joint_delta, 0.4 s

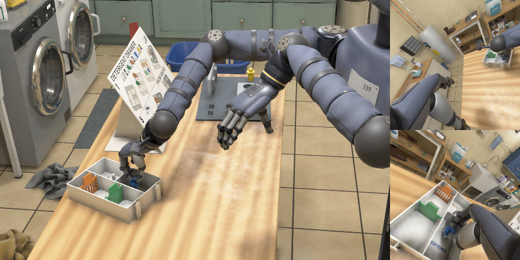R joints 92 27 -113 73 60 -77 107, 673 -246 938, 0 -1 -100, 62 -78 1, 7, tips 15 33 125, 24 57 125, 6 54 125, -10 43 56, -22 42 51. L joints 109 32 -79 118 77 -98 84, 467 64 1201, 0 0 -100, -100 0 0, 96, tips 15 12 123, 21 -106 124, 4 -106 125, -13 -107 122, -28 -104 102. Torso joints 736. Base. Camera 946 1132 1909, -27 -82 -51, -94 34 -4

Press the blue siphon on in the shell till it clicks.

R555556484587518470519522t500490500i500512500m500514500r500499504l501499502 L504496502497503497499500 T497 B500500500
